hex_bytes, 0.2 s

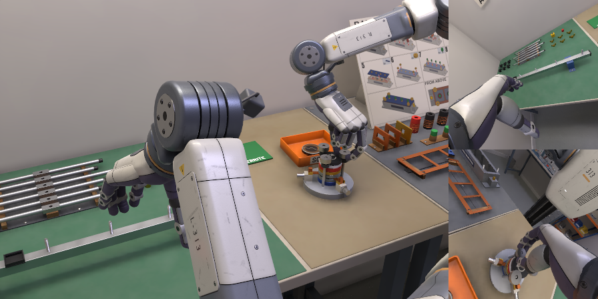R 261 572 973, 0 100 1, 76 0 -65, 15, tips 12 31 124, 23 61 125, 6 62 125, -10 43 56, -22 42 51. L -92 424 545, 0 100 0, 72 0 -70, 96, tips 15 12 123, 21 -106 124, 4 -106 125, -13 -107 122, -28 -104 102. Base. Camera 665, 0 50 86, 100 1 0

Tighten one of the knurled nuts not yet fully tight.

8008008007FD7F6935FE7800800800800800800800800800800800800800800800800800800800800800000800800800800800800800800800800800800800800800800800800
